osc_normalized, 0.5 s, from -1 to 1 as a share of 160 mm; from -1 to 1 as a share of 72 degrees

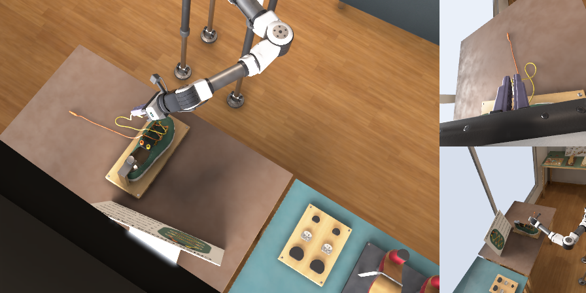R 786 28 141, 32 -69 -65, -91 -3 -41, 6. Base. Camera 1322 504 1699, -34 -10 -93, -48 87 8

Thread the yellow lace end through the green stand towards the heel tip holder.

[0.142, 0.419, -0.063, 0.010, -0.029, -0.051, 1.00, 0.000, 0.000, 0.000]
